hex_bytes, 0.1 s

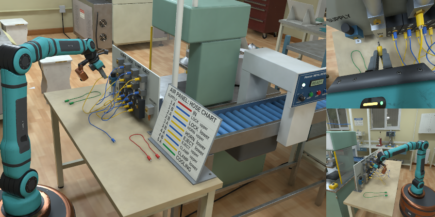R -312 789 2022, 40 88 27, 55 0 -84, 12. Camera 984, 2 44 90, 100 -5 0

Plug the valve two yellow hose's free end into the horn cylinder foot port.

83A8058197F37FF811FFC
